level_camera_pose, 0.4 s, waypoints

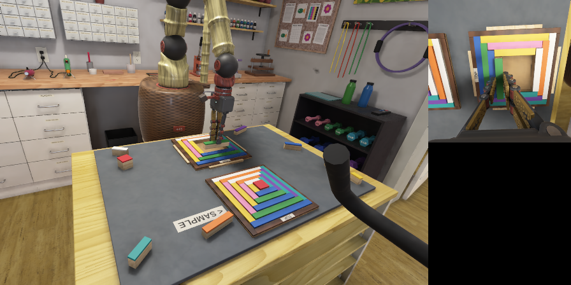R 45 376 815, -2 100 -1, -50 0 87, 18. Base. Camera 1322, 4 44 90, 100 -9 0
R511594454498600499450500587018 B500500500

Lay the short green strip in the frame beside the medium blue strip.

R510596453505600503451500587012
